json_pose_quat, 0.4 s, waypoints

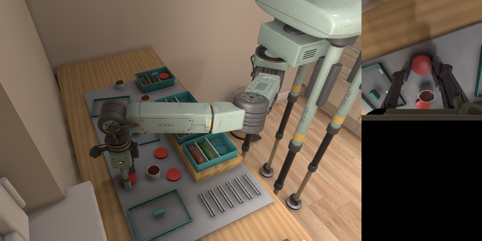R 841 127 35, -1 0 -100, -31 -95 0, 46. Base. Camera 897 640 715, -31 -67 -67, -90 43 0
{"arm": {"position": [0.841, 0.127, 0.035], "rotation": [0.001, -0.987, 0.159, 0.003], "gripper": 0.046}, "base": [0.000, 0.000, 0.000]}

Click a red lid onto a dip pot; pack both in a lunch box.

{"arm": {"position": [0.830, 0.131, 0.068], "rotation": [0.001, -0.998, 0.055, 0.038], "gripper": 0.038}}
